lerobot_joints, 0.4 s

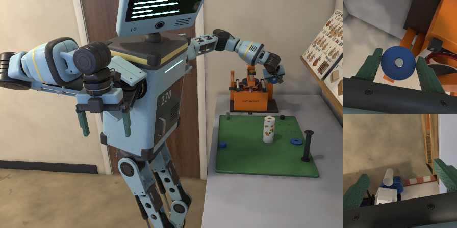R joints 71 138 -40 128 -54 98 -102, 126 -498 1234, 0 1 -100, 97 26 1, 110. L joints 110 73 -121 82 51 -78 131, 430 706 996, 2 70 -71, -94 -24 -26, 59. Torso joints 506. Base. Camera 617 -1095 1627, -40 81 -43, 91 41 -7
{"right_j1.pos": 71.1, "right_j2.pos": 137.7, "right_j3.pos": -39.6, "right_j4.pos": 128.4, "right_j5.pos": -54.3, "right_j6.pos": 97.6, "right_j7.pos": -102.0, "right_grip.pos": 100, "left_j1.pos": 109.9, "left_j2.pos": 73.0, "left_j3.pos": -121.3, "left_j4.pos": 81.6, "left_j5.pos": 50.5, "left_j6.pos": -78.4, "left_j7.pos": 130.5, "left_grip.pos": 53, "t1.pos": 506.0, "forward.pos": 0.0, "left.pos": 0.0, "turn_left.pos": 0.0}

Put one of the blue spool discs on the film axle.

{"right_j1.pos": 71.1, "right_j2.pos": 137.7, "right_j3.pos": -39.6, "right_j4.pos": 128.4, "right_j5.pos": -54.3, "right_j6.pos": 97.6, "right_j7.pos": -102.0, "right_grip.pos": 100, "left_j1.pos": 108.6, "left_j2.pos": 74.9, "left_j3.pos": -120.1, "left_j4.pos": 75.5, "left_j5.pos": 50.7, "left_j6.pos": -73.3, "left_j7.pos": 124.8, "left_grip.pos": 44, "t1.pos": 506.0, "forward.pos": -0.1, "left.pos": 0.1, "turn_left.pos": 0.0}
